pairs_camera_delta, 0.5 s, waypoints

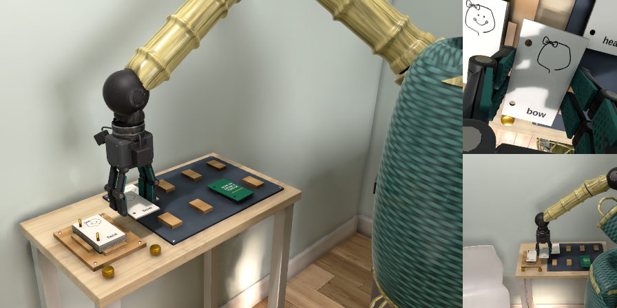R -206 95 976, -3 92 40, 71 -27 66, 59. Camera 551, 3 -92 -40

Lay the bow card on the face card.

position x=-48 y=+15 z=-35 rotation rx=-0.1 ry=-0.2 rz=+0.5 grip=-9
